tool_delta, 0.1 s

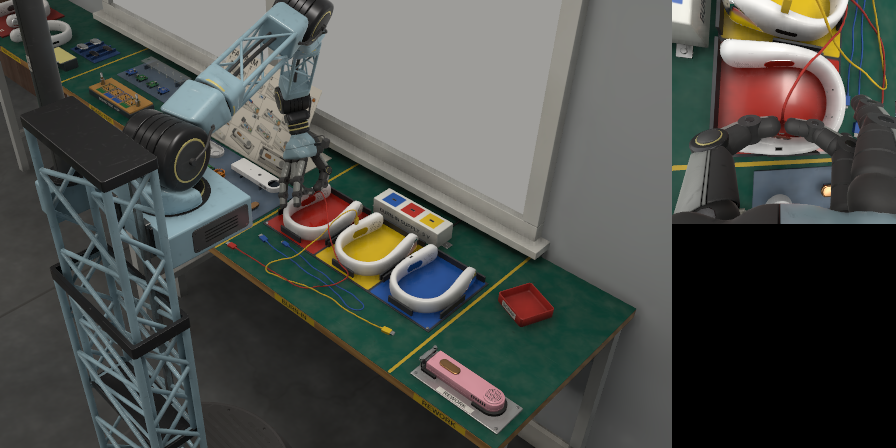R -58 1418 1933, 22 86 -45, -69 -19 -70, 4, tips 0 -17 158, 30 96 176, 0 11 160, -30 94 176. Base. Camera 1489, 0 62 78, 100 0 0

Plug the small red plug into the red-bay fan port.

R490498508499501500496t500509495i500500500m500487492r500500500 B500500500
